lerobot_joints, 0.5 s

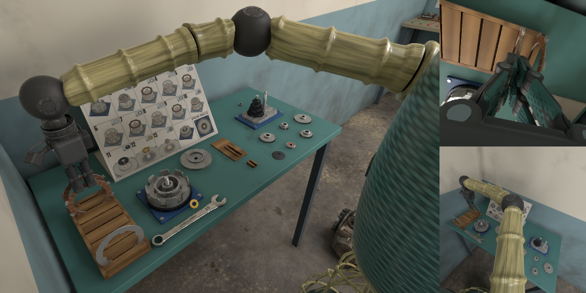R joints 99 -13 77 62 105 82 -8, 745 368 126, 0 0 -100, 99 -17 0, 2. Torso joints 638. Base. Camera 179 522 597, 51 -62 -60, -78 -63 -1
{"j1.pos": 99.4, "j2.pos": -12.5, "j3.pos": 77.2, "j4.pos": 61.8, "j5.pos": 105.2, "j6.pos": 81.5, "j7.pos": -8.3, "grip.pos": 2, "t1.pos": 638.2, "forward.pos": 0.0, "left.pos": 0.0, "turn_left.pos": 0.0}

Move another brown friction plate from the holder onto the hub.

{"j1.pos": 107.7, "j2.pos": -5.7, "j3.pos": 74.7, "j4.pos": 82.8, "j5.pos": 94.7, "j6.pos": 73.6, "j7.pos": 3.0, "grip.pos": 0, "t1.pos": 638.2, "forward.pos": 0.1, "left.pos": 0.0, "turn_left.pos": 0.0}
